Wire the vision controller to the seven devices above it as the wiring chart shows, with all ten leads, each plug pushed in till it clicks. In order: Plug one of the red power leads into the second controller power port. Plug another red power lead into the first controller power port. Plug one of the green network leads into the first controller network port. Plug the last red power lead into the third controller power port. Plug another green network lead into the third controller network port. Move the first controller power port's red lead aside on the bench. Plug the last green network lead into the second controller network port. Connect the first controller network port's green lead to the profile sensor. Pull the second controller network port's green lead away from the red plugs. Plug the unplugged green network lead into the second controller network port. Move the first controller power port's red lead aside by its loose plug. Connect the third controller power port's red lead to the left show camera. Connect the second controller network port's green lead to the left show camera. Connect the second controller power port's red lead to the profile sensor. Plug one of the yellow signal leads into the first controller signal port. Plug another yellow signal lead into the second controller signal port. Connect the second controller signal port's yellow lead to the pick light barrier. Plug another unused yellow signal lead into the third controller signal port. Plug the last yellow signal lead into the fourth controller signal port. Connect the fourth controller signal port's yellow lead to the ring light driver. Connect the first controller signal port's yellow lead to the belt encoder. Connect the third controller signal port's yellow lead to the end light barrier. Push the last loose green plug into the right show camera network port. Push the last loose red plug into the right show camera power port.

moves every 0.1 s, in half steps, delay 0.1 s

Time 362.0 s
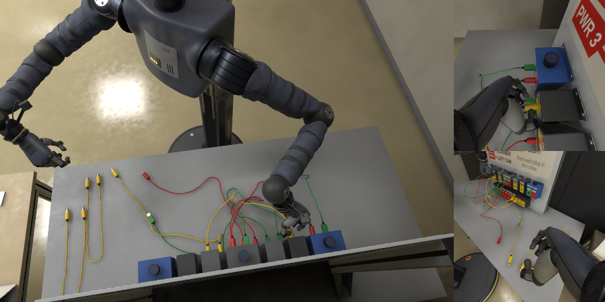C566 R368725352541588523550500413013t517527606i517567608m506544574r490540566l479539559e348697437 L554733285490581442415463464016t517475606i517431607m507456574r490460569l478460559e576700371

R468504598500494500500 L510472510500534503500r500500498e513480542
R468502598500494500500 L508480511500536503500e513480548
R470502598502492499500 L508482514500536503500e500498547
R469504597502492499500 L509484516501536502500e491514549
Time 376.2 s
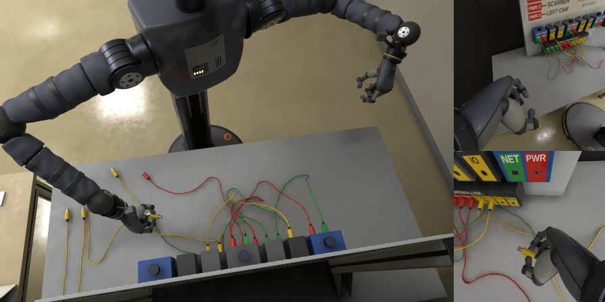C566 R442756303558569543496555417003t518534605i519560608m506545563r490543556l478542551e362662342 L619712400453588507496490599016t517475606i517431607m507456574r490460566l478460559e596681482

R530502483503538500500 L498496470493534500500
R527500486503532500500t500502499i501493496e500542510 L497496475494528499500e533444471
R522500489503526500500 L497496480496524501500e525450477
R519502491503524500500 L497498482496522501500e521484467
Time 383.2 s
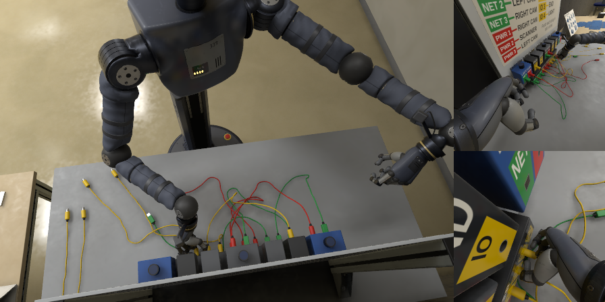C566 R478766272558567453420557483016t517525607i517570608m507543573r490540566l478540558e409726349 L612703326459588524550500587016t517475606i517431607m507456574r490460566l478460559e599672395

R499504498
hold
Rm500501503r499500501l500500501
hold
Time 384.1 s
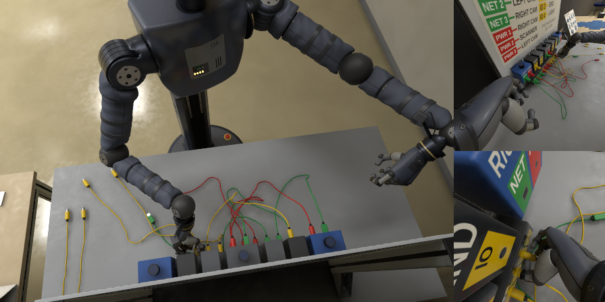C566 R475764272558567454420557482016t517525606i517569607m506544576r489540569l479539560e406725350 L612704326459588524550500587016t517475606i517431607m507456574r490460566l478460559e599672395

R441466514502472503500r500500498
R450480509502464503500e420450496
R456490507501462504500
R459492508501462504500t500501500
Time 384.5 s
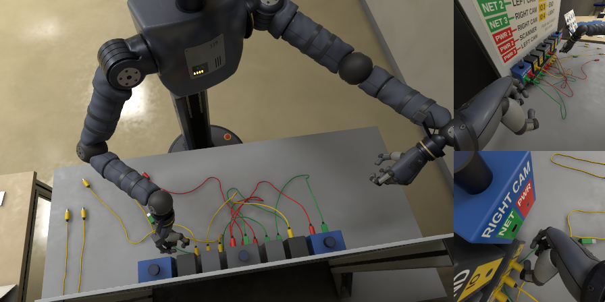C566 R461757276565569469425555465016t517525606i517569607m506544575r490540567l479539560e386714350 L612703326459588524550500587016t517475606i517431607m507456574r490460566l478460559e599672395

R460492507501462504500t500505499i501496499m500500499r500501498l500500499
R460492507499462506500t500502500i500498500m501500500r500501499l500499500
R459494508499462506500t500506498i501494498m500500499r500500498l500500499
R459496508499464506500t500499501i500500501m500500501r500500501l501500500
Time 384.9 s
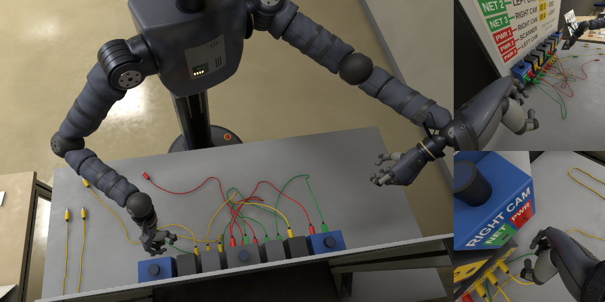C566 R453755278568572489436552444012t517528606i517567607m506544574r490540566l478539559e373701350 L612704326459588524550500587016t517475606i517431607m507456574r490460566l478460559e599672395

R460496507499464506500t500503499i500496499m500500499r500500499l501500499
R462496506498462507500t500497501i499502501m500500501r500500501l500500501
R462498506496462505500e467430489
R461500508496464505500
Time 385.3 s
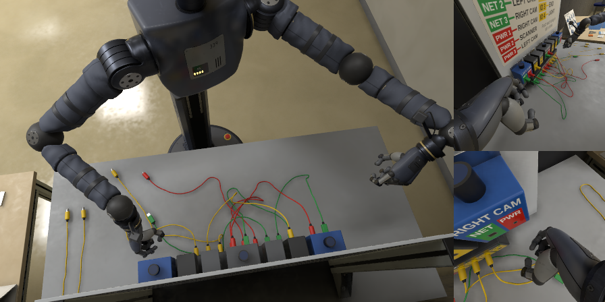C566 R444755281566575507452549427010t517529606i518565607m506544574r490540566l479539559e365687349 L612704326459588524550500587016t517475606i517431607m507456574r490460566l478460559e599672395

R461500508496464505500
R463498507495462504500
R462498506494462505500
R463500507494462505500
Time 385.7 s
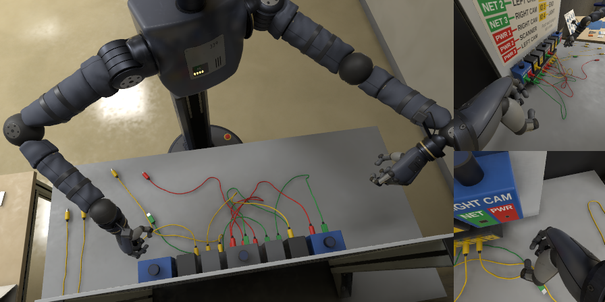C566 R435755283559578522473545415013t517527607i517567608m506544575r490540566l478539560e361673346 L612704326459588524550500587016t517475606i517431607m507456574r490460566l478460559e599672395

R464500509494464502500
R465500510494464502500
R464500509492462503500
R464502509492462503500
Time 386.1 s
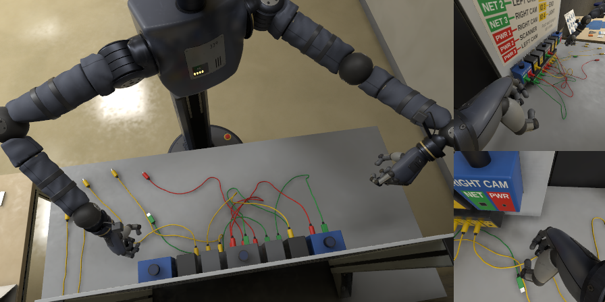C566 R428755285551580532494540409013t517527607i517567608m506544575r490540566l478539560e361663343 L612704326459588524550500587016t517475606i517431607m507456574r490460566l478460559e599672395

R466502508491462501500
R466500508492462499500
R466500508492464499500
R465500510492462499500
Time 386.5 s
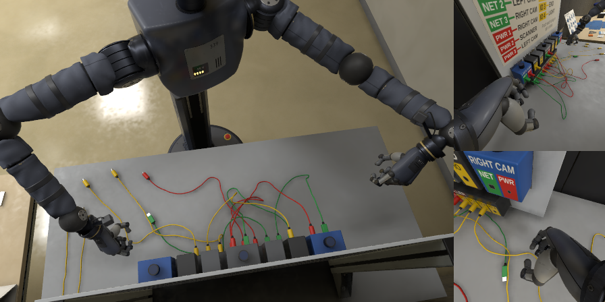C566 R419755287538583540523534409013t517527607i517567608m506544575r490540566l478539560e363654339 L612704326459588524550500587016t517475606i517431607m507456574r490460566l478460559e599672395

R467502512492462499500
R467502509492462499500
R465502510493462498500
R465502510493462498500
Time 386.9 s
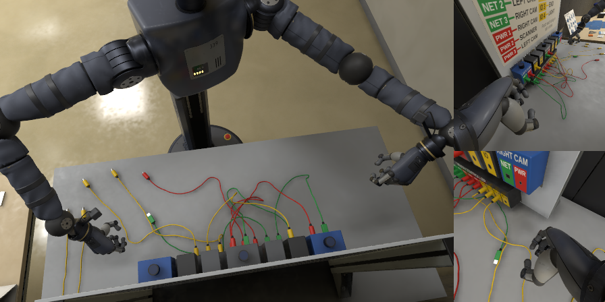C566 R412756289528585544545528416013t517527607i517567608m506544575r490540566l478539560e363654340 L612704326459588524550500587016t517475606i517431607m507456574r490460566l478460559e599672395

R465502510492462496500
R464502512492462496500
R464504512494464495500
R464504512494464495500
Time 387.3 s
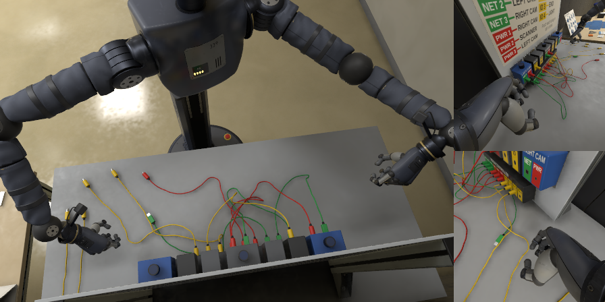C566 R403757292516588545571522433013t517527607i517567608m506544575r490540566l478539560e362658341 L612704326459588524550500587016t517475606i517431607m507456574r490460566l478460559e599672395

R463504510494462495500
R463502510495462496500
R464504512496464495500
R463504510497464492500
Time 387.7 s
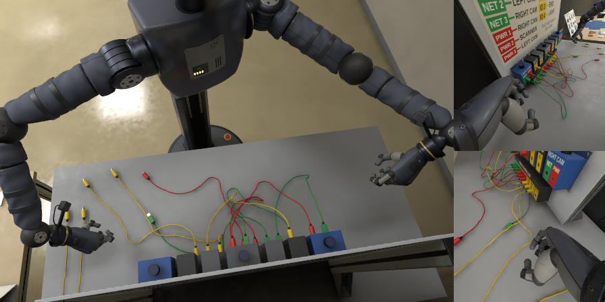C566 R394757294507589545588516455013t517527607i517567608m506544575r490540566l478539560e362665342 L612704326459588524550500587016t517475606i517431607m507456574r490460566l478460559e599672395

R463504510497462492500
R463506510498462494500
R461506511498462494500
R461506511500462493500
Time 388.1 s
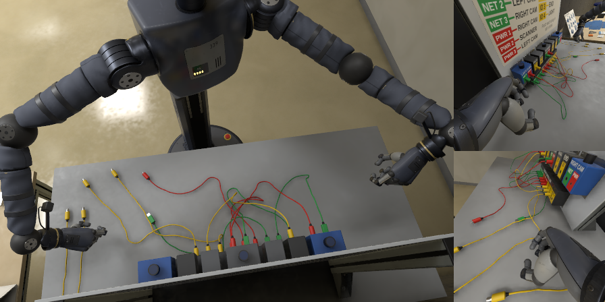C566 R385759296500590543598509481013t517527607i517567608m506544575r490540566l478539560e364674342 L612704326459588524550500587016t517475606i517431607m507456574r490460566l478460559e599672395

R461506508501464494500
R460508510501464494500
R457510512501462494500
R455514513501464494500
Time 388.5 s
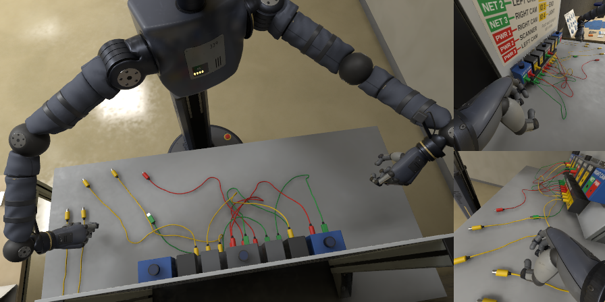C566 R377760298493590542600505506013t517527607i517567608m506544575r490540566l478539560e368681340 L612704326459588524550500587016t517475606i517431607m507456574r490460566l478460559e599672395

R454524519502472496500
R458534523502482496500
R475536521502490499500
R493530515
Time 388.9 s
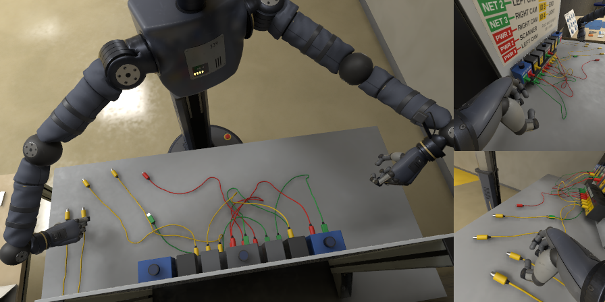C566 R367766302489590541596500527013t517527607i517567608m506544575r490540566l478539560e375689336 L612704326459588524550500587016t517475606i517431607m507456574r490460566l478460559e599672395

R500516510
hold
R500500500
hold
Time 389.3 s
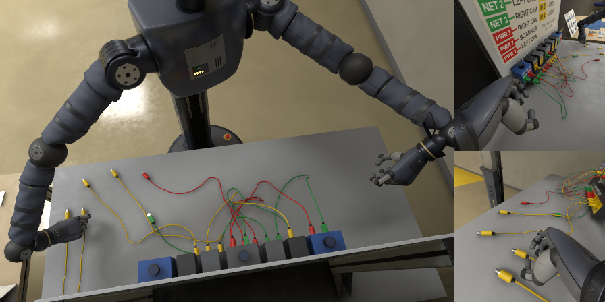C566 R366769304488590541596500528013t517527607i517567608m506544575r490540566l478539560e375690336 L612704326459588524550500587016t517475606i517431607m507456574r490460566l478460559e599672395

hold
R506512515499502498500
R511524529497504500500
R507530527
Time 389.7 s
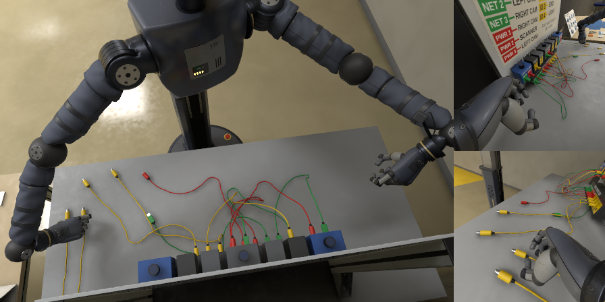C566 R367771306488590541596500527013t517527607i517567608m506544575r490540566l478539560e372690339 L612704326459588524550500587016t517475606i517431607m507456574r490460566l478460559e599672395

R503532515499502498500
R504530505
R503522500
R500512500
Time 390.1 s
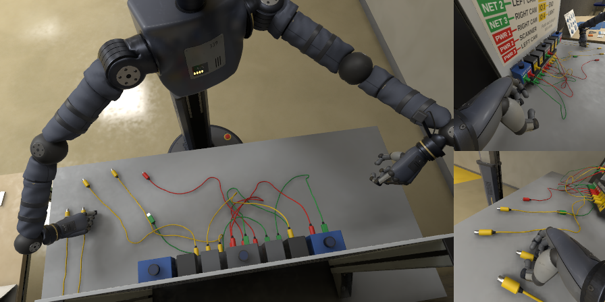C566 R368777309489591540597500526013t517527607i517567608m506544575r490540566l478539560e374693340 L612703326459588524550500587016t517475606i517431607m507456574r490460566l478460559e599672395

hold
hold
Rt500504500i501496500
Rt500505500i501495500
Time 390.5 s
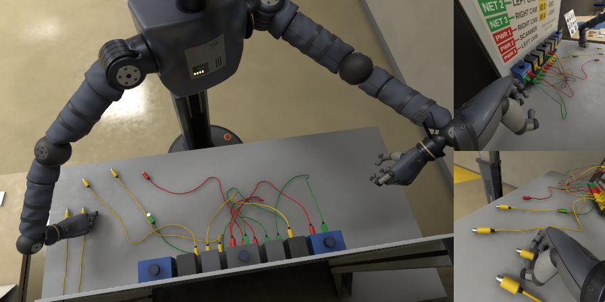C566 R368779309489591540597500526013t518527606i517566608m506544575r490540566l478539560e376694339 L612704326459588524550500587016t517475606i517431607m507456574r490460566l478460559e599672395

hold
R500500500i500495500
Ri500495500
Rt499502500i500498500
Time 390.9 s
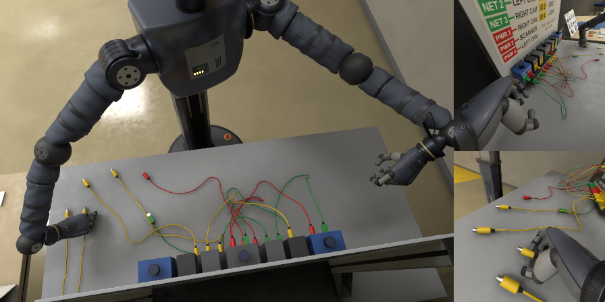C566 R368779309489591540597500526005t518532606i518561608m506544575r490540566l478539560e376694339 L612704326459588524550500587016t517475606i517431607m507456574r490460566l478460559e599672395

Rt500501499i501497498m500500499r500500499l501500499
Rt501506497i502493496m500500497r500500497l501500497
R500500500t501510495i502489494
R500492500t501506497i501494497m500500497r500500497l501500497
